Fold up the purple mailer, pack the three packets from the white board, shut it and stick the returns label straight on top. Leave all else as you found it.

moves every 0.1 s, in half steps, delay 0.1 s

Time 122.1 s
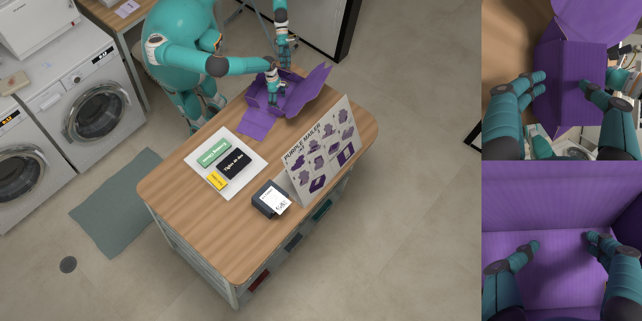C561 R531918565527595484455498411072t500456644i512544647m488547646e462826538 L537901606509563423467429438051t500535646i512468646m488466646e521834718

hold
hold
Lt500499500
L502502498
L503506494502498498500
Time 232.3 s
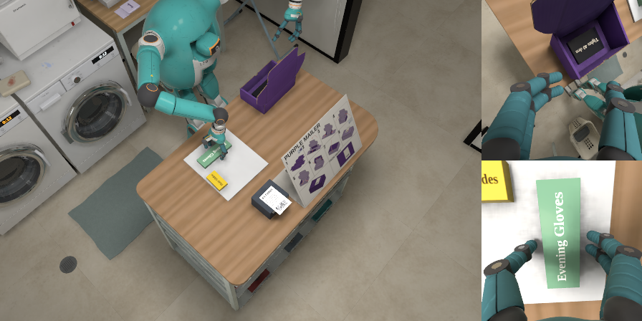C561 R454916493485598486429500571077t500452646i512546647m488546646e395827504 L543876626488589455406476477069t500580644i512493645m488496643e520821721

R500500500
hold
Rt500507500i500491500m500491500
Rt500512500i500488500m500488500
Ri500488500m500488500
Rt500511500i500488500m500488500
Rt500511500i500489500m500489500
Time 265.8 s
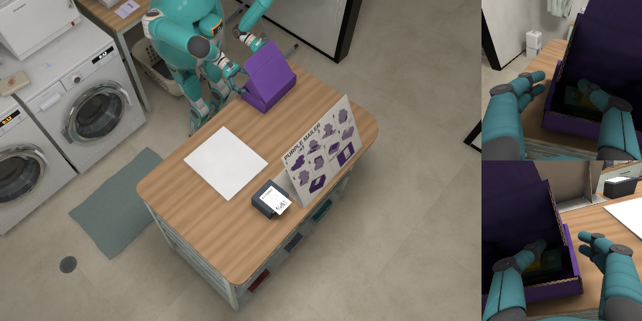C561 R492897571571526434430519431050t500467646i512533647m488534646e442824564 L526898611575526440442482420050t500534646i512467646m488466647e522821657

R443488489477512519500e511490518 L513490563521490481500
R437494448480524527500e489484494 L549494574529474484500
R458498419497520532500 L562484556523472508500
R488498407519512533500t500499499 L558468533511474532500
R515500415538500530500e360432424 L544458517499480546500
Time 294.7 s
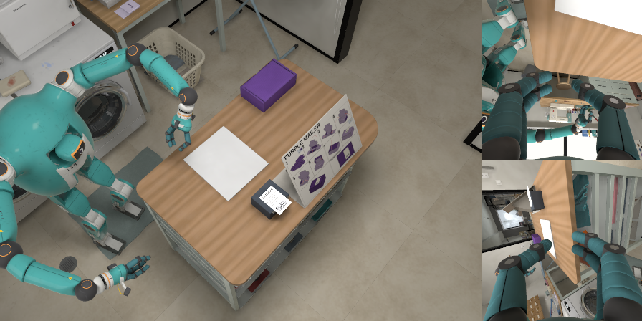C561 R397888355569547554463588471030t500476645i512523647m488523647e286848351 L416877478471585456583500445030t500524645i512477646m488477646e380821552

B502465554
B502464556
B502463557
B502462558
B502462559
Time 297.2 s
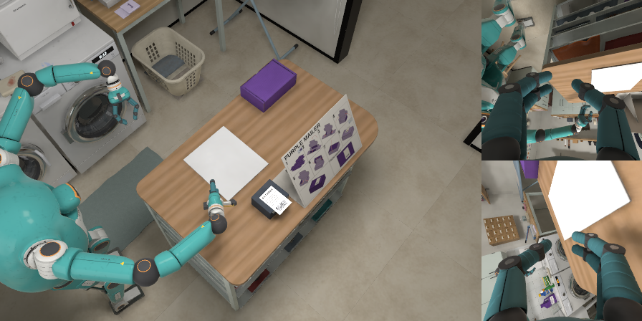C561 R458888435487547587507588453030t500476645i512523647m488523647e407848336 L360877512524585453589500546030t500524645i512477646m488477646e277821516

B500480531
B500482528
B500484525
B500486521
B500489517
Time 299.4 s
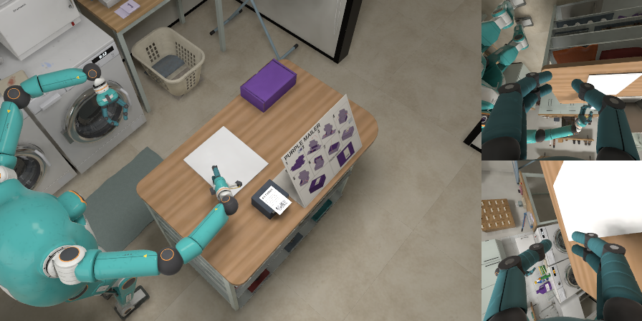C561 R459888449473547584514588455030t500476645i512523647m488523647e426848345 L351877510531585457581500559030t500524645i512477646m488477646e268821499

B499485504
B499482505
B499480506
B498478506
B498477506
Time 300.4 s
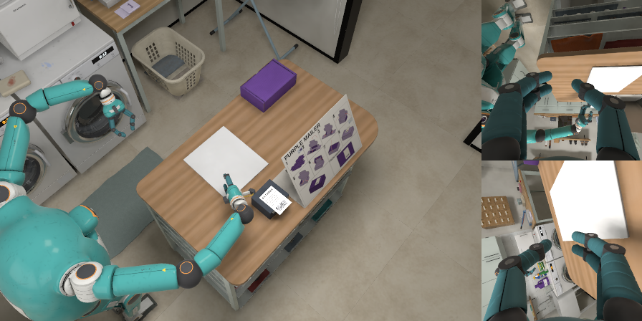C561 R472888439470547583516588456030t500476645i512523647m488523647e444848334 L362877495533585458578500563030t500524645i512477646m488477646e279821481

B498466509
B498465510
B498464510
B498463510
B498462510
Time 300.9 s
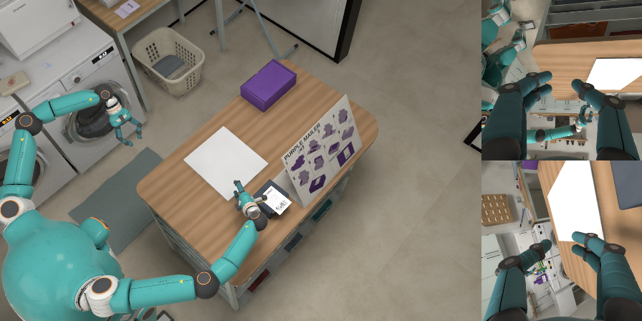C561 R483888432467547582518588456030t500476645i512523647m488523647e459848325 L371877484535585460576500565030t500524645i512477646m488477646e288821467

B497462510
B497461510
B498461511
B498461511
B497460511
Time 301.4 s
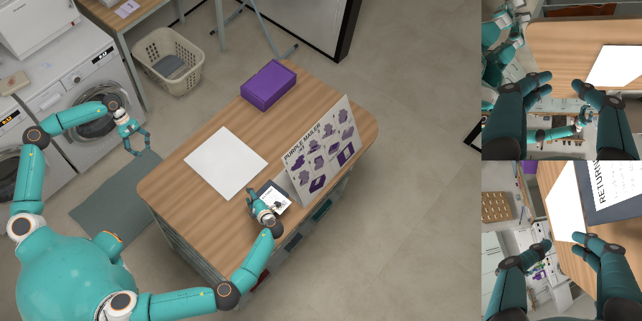C561 R496887424463547580519588457030t500476645i512523647m488523647e476848316 L381877471536585461573500568030t500524645i512477646m488477646e300821451

B497460511
B498461510
B498462510
B497462510
B497463510
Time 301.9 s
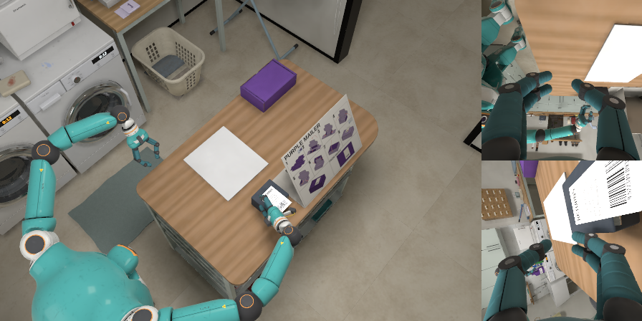C561 R509888416460547579521588458030t500476645i512523647m488523647e493848308 L393877459538585463570500571030t500524645i512477646m488477646e312821435

B498464510
B498465510
B498466509
B498467509
B498469508
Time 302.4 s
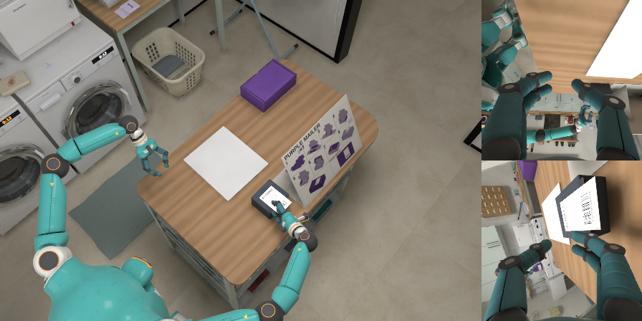C561 R521888410457547577523588459030t500476645i512523647m488523647e510848301 L404877448539585464567500574030t500524645i512477646m488477646e324821421

B498471508
B498472507
B498474507
B498476507
B499478506
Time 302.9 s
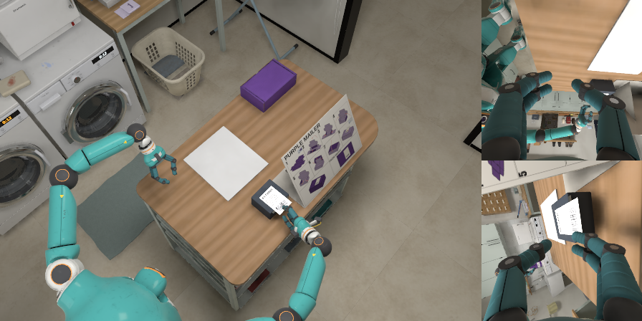C561 R532888405455547576524588459030t500476645i512523647m488523647e523848296 L413877440540585465565500576030t500524645i512477646m488477646e334821411

B499480505
B499482505
B499484504
B499487504
B499489503
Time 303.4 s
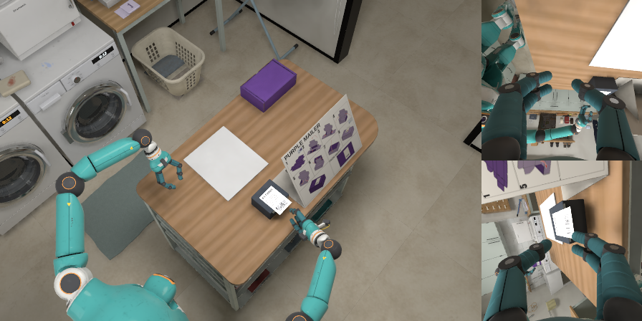C561 R538888402453547575525588460030t500476645i512523647m488523647e532848293 L419877434541585466564500577030t500524645i512477646m488477646e340821404

B499492502
B499494501
hold
hold
hold
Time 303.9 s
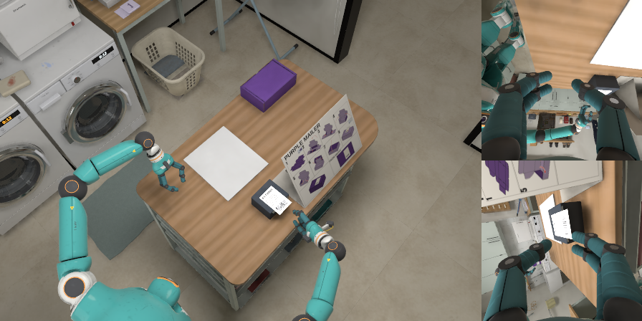C561 R541888400453547575525588460030t500476645i512523647m488523647e535848291 L421877432541585466563500578030t500524645i512477646m488477646e343821401

hold
hold
hold
R494522511511500508500
R486546522524500516500
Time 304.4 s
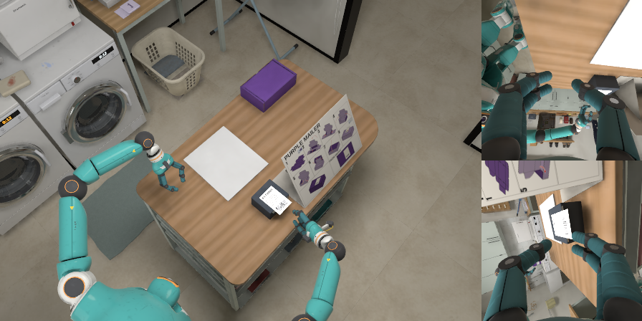C561 R541888400453547575525588460030t500476645i512523647m488523647e535848291 L421877432541585466563500578030t500524645i512477646m488477646e343821401

R486558526528500518500
R488550526528502518500
R484542526524502514500
R484534526517502511500
R484520526509500505500
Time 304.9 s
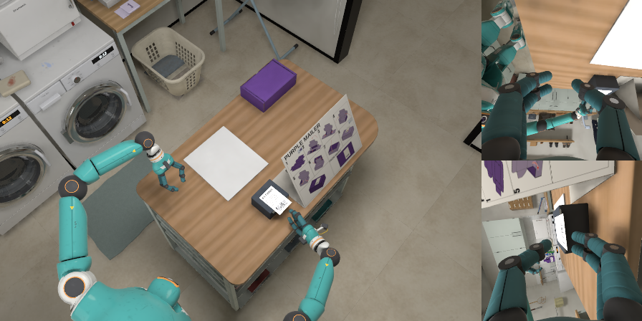C561 R538900407448522583512598481030t500476645i512523647m488523647e530868298 L421877432541585466563500578030t500524645i512477646m488477646e343821401

R484508524
R484502524
R484502524
R484504524
R487502520
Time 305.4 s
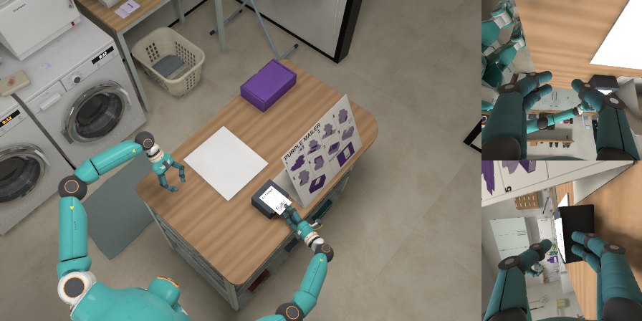C561 R533903414448517583509598485030t500476645i512523647m488523647e525872305 L421877432541585466563500578030t500524645i512477646m488477646e343821401

R492500513
hold
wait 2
R500502500
Rt500504500i500496500m500495500
R500504500t500505500i500495500m500494500
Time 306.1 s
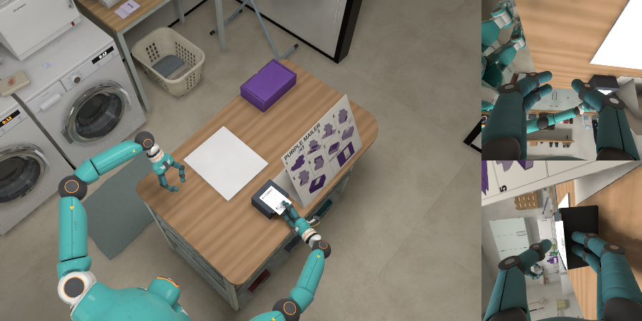C561 R532903417448517584509598485030t500476645i512523647m488523647e524872308 L421877432541585466563500578030t500524645i512477646m488477646e343821401

R500504500t500505500
R500504500t500505500i500495500m500494500
Rt500505500i500495500m500494500
Rt500505500i500495500m500494500
Rt500505500i500495500m500494500
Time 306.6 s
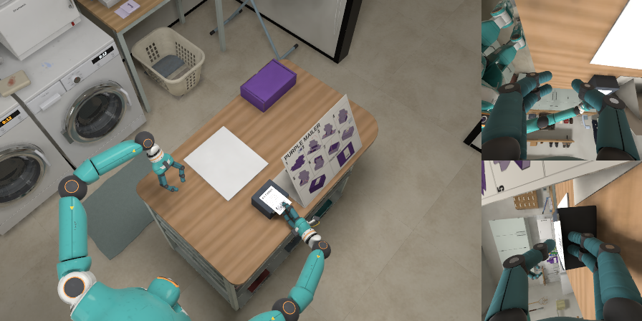C561 R532904417448517584509598485016t500483645i512517647m488516647e523872308 L421877432541585466563500578030t500524645i512477646m488477646e343821401

Rt500505500i500495500m500494500
Rt500505500i500495500m500494500
Rt500505500i500495500m500494500
R500498500t500505500i500495500
R500488500t500505500i500495500
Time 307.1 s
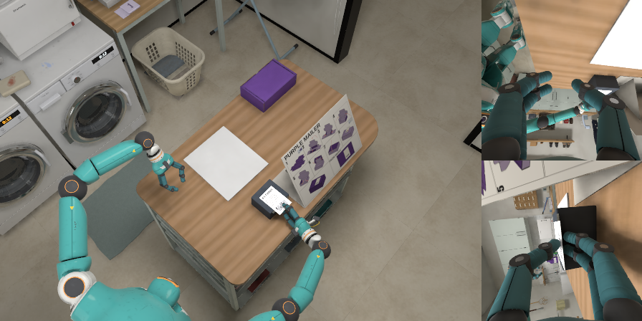C561 R532904417448517584509598485002t500490645i512510647m488507647e523872308 L421877432541585466563500578030t500524645i512477646m488477646e343821401

R500476500t500501500i500499500m500498499
R500462500t500506497i500496498m500492496
R500446500t500511493i500492495m500486493
R500426502t500515492i500489494m500477490
R498416500500502502500t500512493
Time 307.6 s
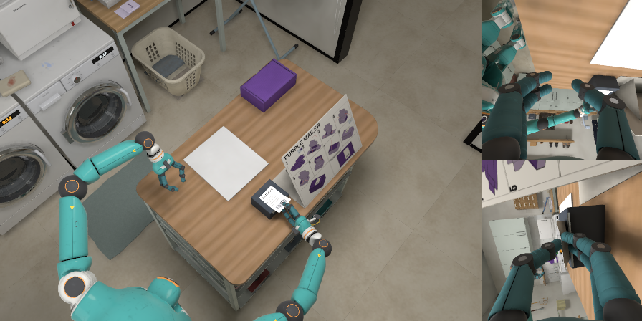C561 R532897417448518583510598485000t500494644i512507646m488516650e527869305 L421877432541585466563500578030t500524645i512477646m488477646e343821401

R487430494496506501500t500510495m500490496e530448460
R473430494494514499500
R455448491492522499500i500488495
R439470487490526498500
R431480485488528498500
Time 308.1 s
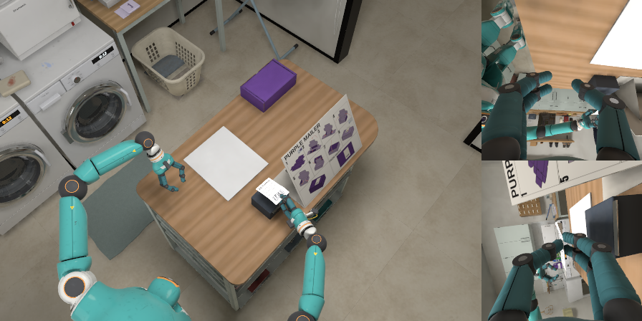C561 R526877416457521588508598481000t500495644i512507646m488507647e535854293 L421877432541585466563500577030t500524645i512477646m488477646e343821401

R429482487488530498500
R425486486488532498500t500511494i500487494m500489496
R422486484486534498500t500512494e474376526
R420484482484538498500
R418488481482542497500m500489495
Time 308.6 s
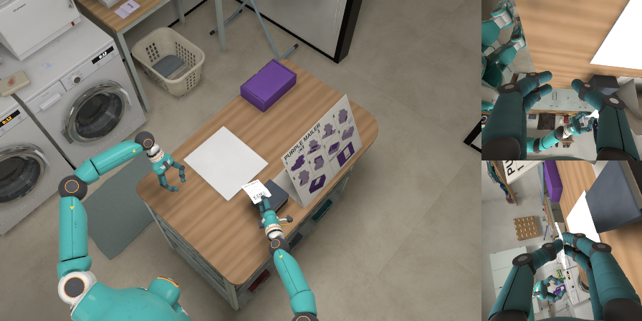C561 R506872413484531594500595469000t500495644i512507646m488507648e534828291 L421877432541585466563500577030t500524645i512477646m488477646e343821401

R409484484482544497500
R401484483480546497500
R399484484481546495500
R397484484481546495500i500486493
R395484486482546497500
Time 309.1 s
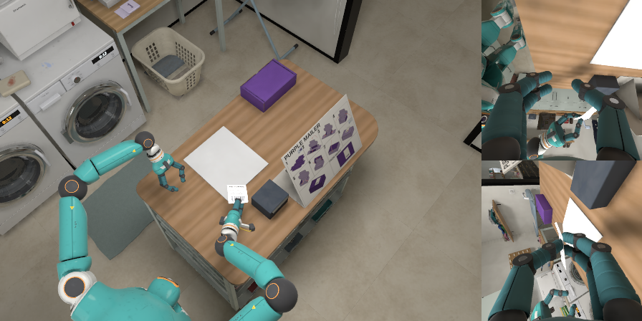C561 R481869408522546586486589456000t500495644i512507646m488507648e513804312 L421877432541585466563500577030t500524645i512477646m488477646e343821401

R393482486482548499500
R393484486482548499500
R393484488482546497500
R395484486482546497500
R403486485484542500500
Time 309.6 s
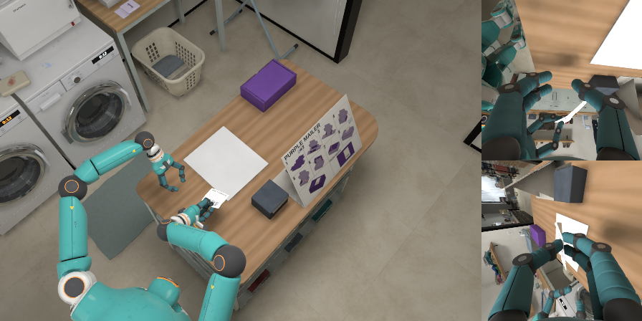C561 R454865403556558559466581452000t500495644i512507646m488507648e476797332 L421877432541585466563500577030t500524645i512477646m488477646e343821401

R441494491490526500500
R480500497
Rm500490496
hold
hold
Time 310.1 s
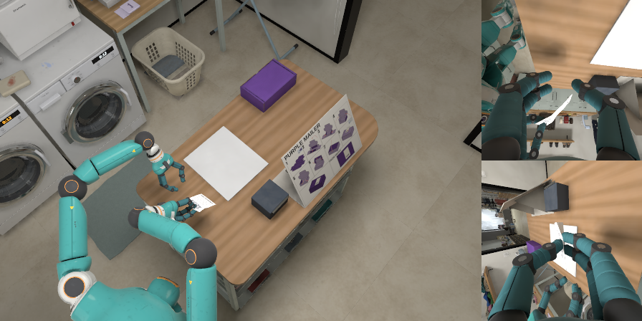C561 R440863400566563541457577453000t500495644i512507646m488507648e459800337 L421877432541585466563500577030t500524645i512477646m488477646e343821401

hold
R498498500
R498498500
hold
hold
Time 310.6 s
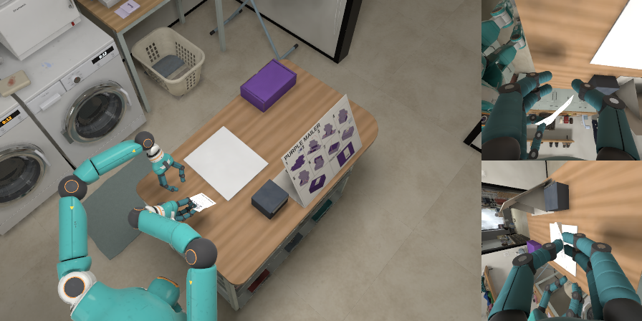C561 R440863400566563542457577453000t500495644i512507646m488507648e459800337 L421877432541585466563500578030t500524645i512477646m488477646e343821401

B500501500
B500503499
B500505499
B501507498
B501510497
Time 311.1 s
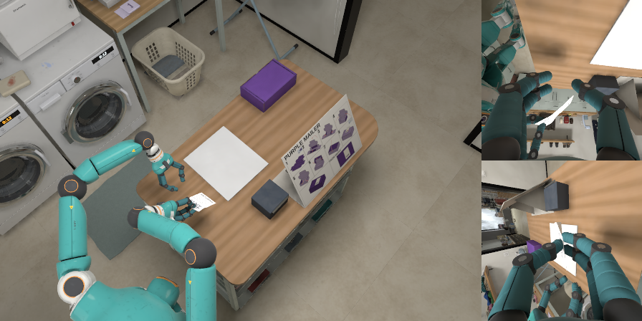C561 R439863401566563542457577453000t500495644i512507646m488507648e458800338 L420877433541585466563500577030t500524645i512477646m488477646e342821402

B501512496
Ri500485492m500491496 B501515496
B502517496
B502519495
B502521494
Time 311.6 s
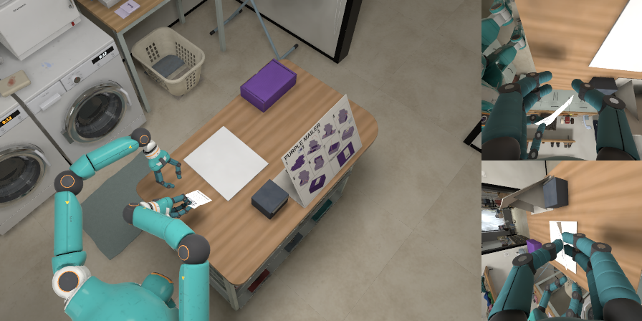C561 R435863404567563541456577454000t500495644i512507646m488507648e453800341 L416877436541585466564500576030t500524645i512477646m488477646e338821406

B502524493
B502526493
B503527493
B503529492
B503531491
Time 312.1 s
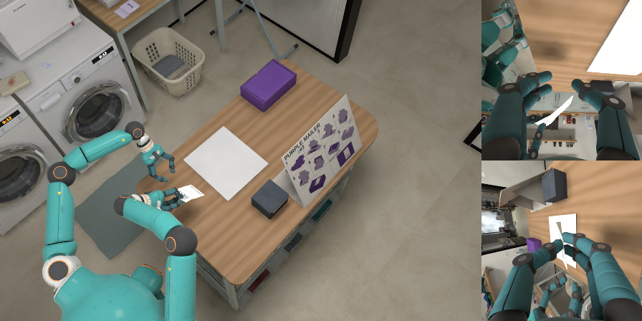C561 R426863411568563539455577455000t500495644i512507646m488507648e443800347 L409877443540585465566500575030t500524645i512477646m488477646e329821416

B503532491
B503533491
B503535490
B503536490
B504537490
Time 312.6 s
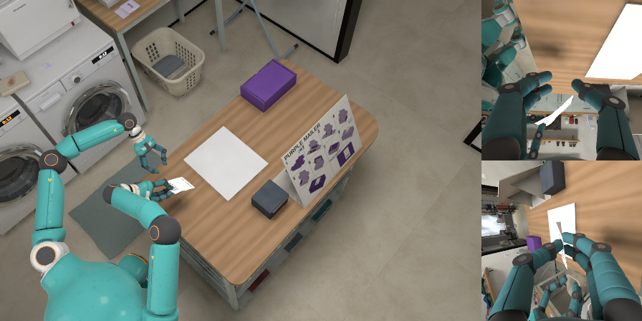C561 R416863420569563537453577457000t500495644i512507646m488507648e430800356 L399877453538585463569500572030t500524645i512477646m488477646e319821428

B504538490
B504539489
B504539489
B504539489
B504539489
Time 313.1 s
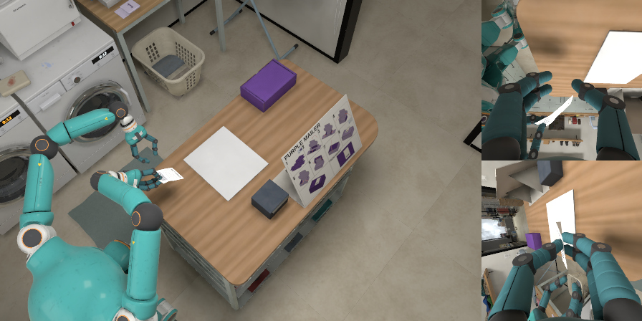C561 R403863432570563534451577458000t500495644i512507646m488507648e415800367 L388877465537585462572500570030t500524645i512477646m488477646e307821444

B503539489
B503539489
B504539489
B504538489
B504537490
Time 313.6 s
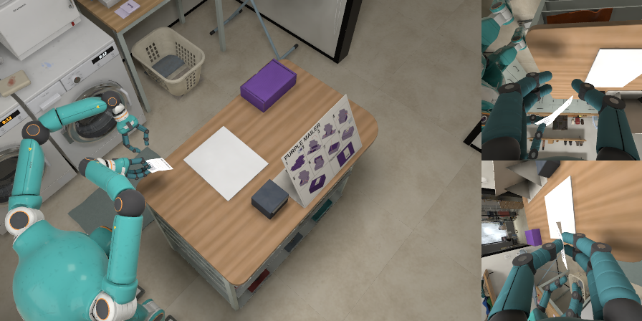C561 R391863444572563531450577461000t500495644i512507646m488507648e400800378 L378877478535585460575500566030t500524645i512477646m488477646e295821460

B504537490
B503536490
B503535490
B503533491
B503532491
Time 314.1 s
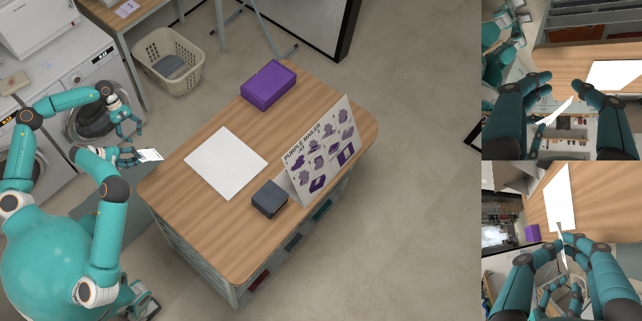C561 R380863456573563528448577463000t500495644i512507646m488507648e387800390 L368877490534585459577500563030t500524645i512477646m488477646e285821475

B503531492
B503529492
B502527492
B502525493
B502523494
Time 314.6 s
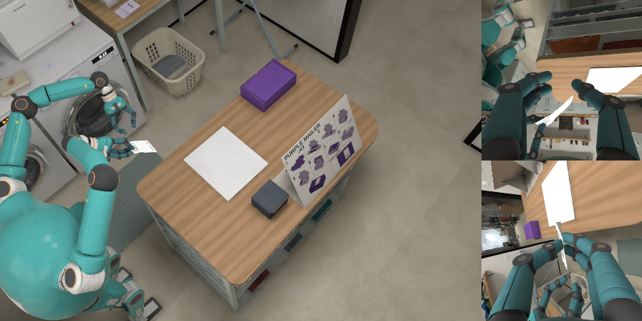C561 R372863466574563525447577464000t500495644i512507646m488507648e376800400 L361877501532585458579500561030t500524645i512477646m488477646e278821488

B502521494
B502519495
B502517495
B501514496
B501512497
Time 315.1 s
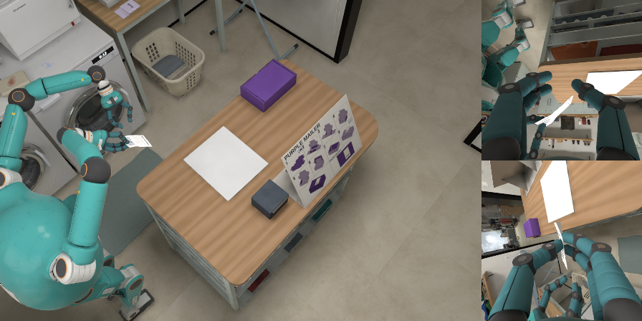C561 R366863473574563524446577465000t500495644i512507646m488507648e369800407 L356877508531585457581500559030t500524645i512477646m488477646e272821497

B501510498
B501507498
Ri500484492m500492497 B500504498
hold
B500501499
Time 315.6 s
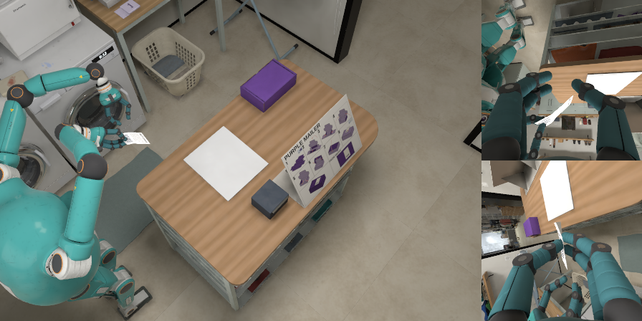C561 R364863476575563523446577466000t500495644i512506646m488507648e366800410 L354877511531585457581500558030t500524645i512477646m488477646e270821501

B500503496
B500506492
B500508488
B500510484
B501513481
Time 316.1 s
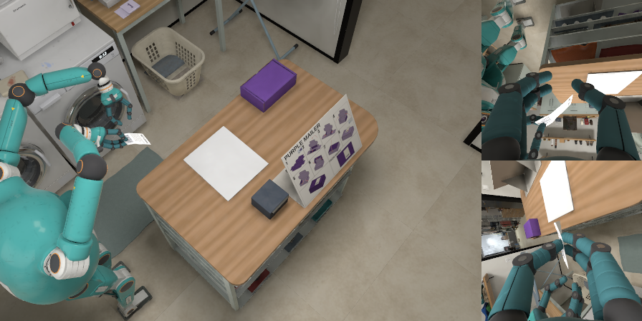C561 R365863475575563521445577467000t500495644i512506646m488508648e365800410 L355877511530585456583500557030t500524645i512477646m488477646e272821503

B501515478
B500517474
B500519471
B501521468
B501523465
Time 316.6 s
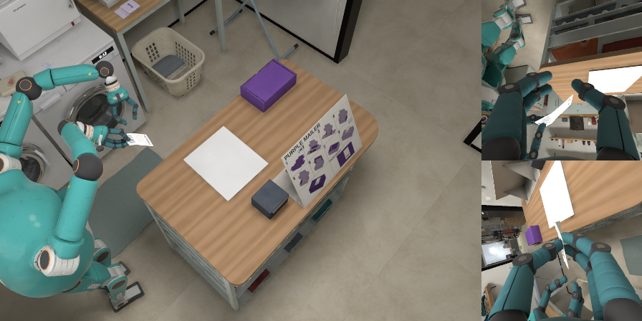C561 R367863475577563514442577472000t500495644i512506646m488508648e362800410 L361877512526585454587500549030t500524645i512477646m488477646e277821511

B501525461
B501527458
B501528456
B501530454
B501532452
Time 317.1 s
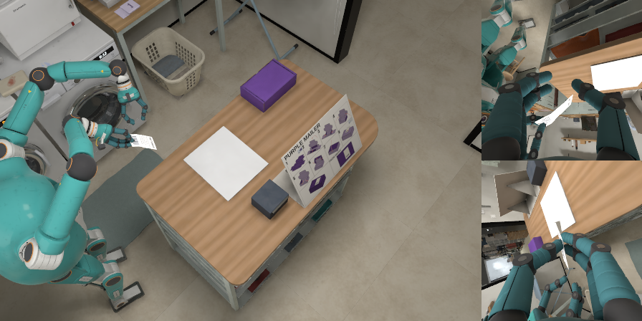C561 R372863474578563503439577481000t500495644i512506646m488508648e356800410 L371877511518585450594500535030t500524645i512477646m488477646e288821524

B502533450
B502534448
B502535445
B502536444
B502537443
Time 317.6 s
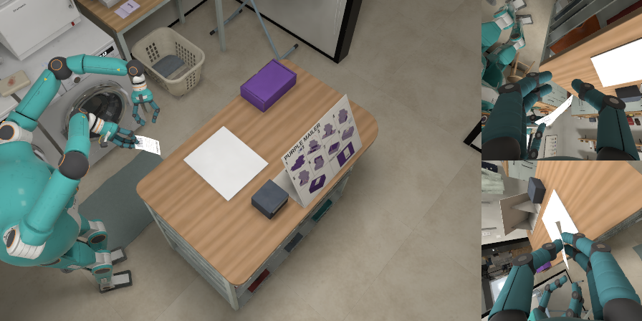C561 R377863472577563487436577494000t500495644i512506646m488508648e349800412 L384877508508585448599500516030t500524645i512477646m488477646e305821537

B502538442
B502539441
B502539440
B502539439
B502540439
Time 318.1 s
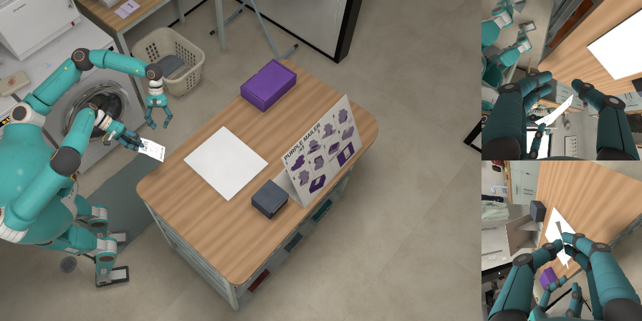C561 R382863468572563470437577508000t500495644i512506646m488508648e341800416 L397877502496585447600500493030t500524645i512477646m488477646e326821548

B502540440
B502539440
B502539440
B502538440
B502538442
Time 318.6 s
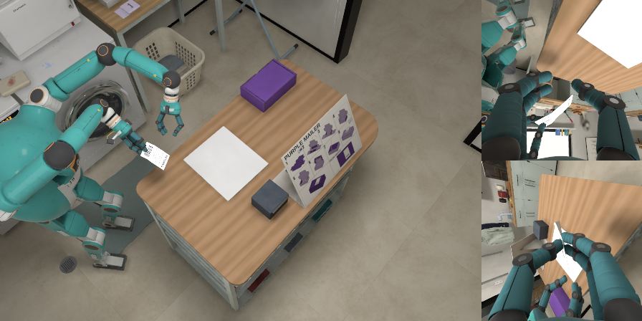C561 R386863464563563454440577523000t500495644i512506646m488508648e335800422 L409877493484585449595500470030t500524645i512477646m488477646e351821554

B502537443
B502537444
B502536445
B502534447
B502533450
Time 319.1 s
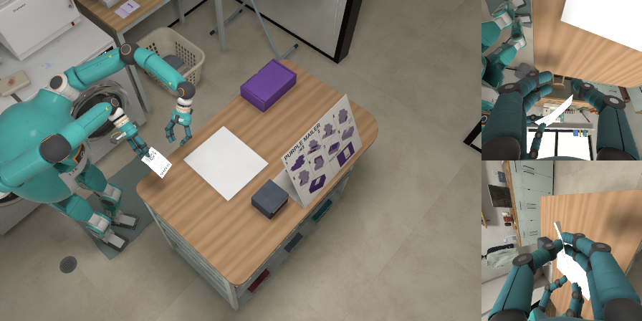C561 R389863458552563442447577535000t500495644i512506646m488508648e330800429 L418877482473585454587500450030t500524645i512477646m488477646e374821554

B501532452
B501530454
B501528456
B501527458
B501525461
